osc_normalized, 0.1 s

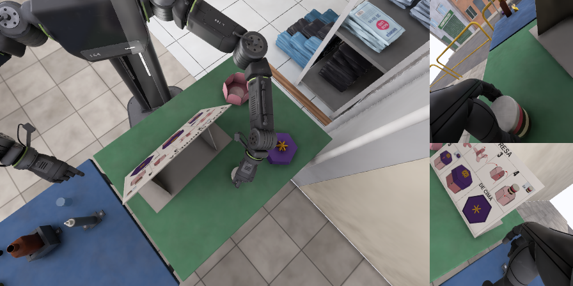R 475 -217 963, 0 0 -100, 64 77 0, 45, tips 13 0 101, 13 79 102, 5 37 62, -8 34 56, -18 33 50. L 621 323 852, 0 0 -100, -77 64 -1, 60, tips 13 -4 105, 20 -76 105, 5 -76 105, -8 -34 55, -17 -33 50. Base. Camera 706 186 1652, -27 10 -96, 26 96 2

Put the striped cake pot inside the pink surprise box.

[0.000, 0.000, 0.000, 0.000, 0.000, 0.000, -0.13, 0.000, 0.000, 0.000, 0.000, 0.000, 0.000, 0.000, 0.000, 0.000, 0.000, 0.000, 0.000, 0.000, 0.000, 0.000, 0.000, 0.000, 0.000, 0.000, 0.000, 0.000, -0.29, 0.000, 0.000, 0.000, 0.000, 0.008, 0.000, 0.000, 0.010, 0.000, 0.000, 0.000, 0.000, 0.000, 0.000, 0.000, 0.000, 0.000, 0.000]
